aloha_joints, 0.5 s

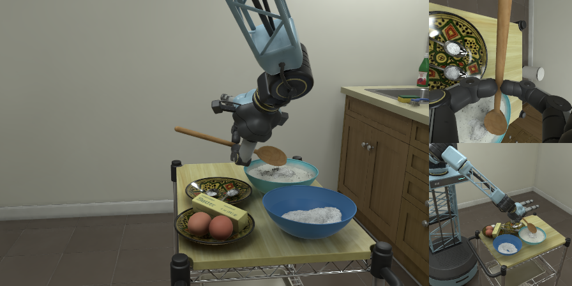R joints 17 63 43 90 12 42 -86, 734 333 126, -18 69 -70, 16 72 67, 3, tips 0 -16 157, 30 126 156, 0 10 159, -30 126 155. Torso joints 660. Camera 517 -546 392, 18 94 -28, 98 -19 0
[0.291, 1.100, 0.752, 1.565, 0.203, 0.731, -1.498, 0.02, 0.000, -0.016, 0.157, 0.030, 0.126, 0.156, 0.000, 0.010, 0.159, -0.030, 0.126, 0.155, 0.660]

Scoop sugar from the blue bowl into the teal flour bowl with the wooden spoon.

[0.328, 1.144, 0.788, 1.555, 0.237, 0.747, -1.520, 0.00, 0.000, -0.005, 0.150, 0.030, 0.125, 0.156, 0.000, -0.009, 0.148, -0.030, 0.127, 0.155, 0.661]
